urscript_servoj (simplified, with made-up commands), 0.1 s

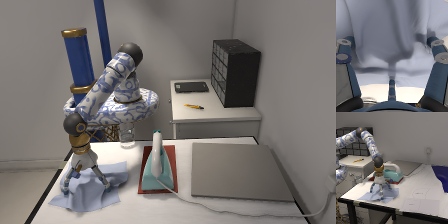R joints 69 63 -47 87 54 55 75, -22 -520 9, 0 0 -100, -88 47 0, 142, tips 0 -88 142, 74 43 143, -74 43 143. Torso joints 489. Camera 286 -1172 618, 0 90 -45, 100 -1 -4
servoj([1.2045, 1.0975, -0.8257, 1.5222, 0.9340, 0.9533, 1.3074])
rq_move(0)
set_thumb([0.000, -0.088, 0.142])
set_index([0.074, 0.043, 0.143])
set_middle([-0.074, 0.043, 0.143])
set_torso([0.489])

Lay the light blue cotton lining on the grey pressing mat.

servoj([1.2108, 1.1046, -0.8188, 1.5189, 0.9395, 0.9500, 1.3033])
rq_move(24)
set_thumb([0.000, -0.073, 0.149])
set_index([0.057, 0.033, 0.151])
set_middle([-0.057, 0.033, 0.151])
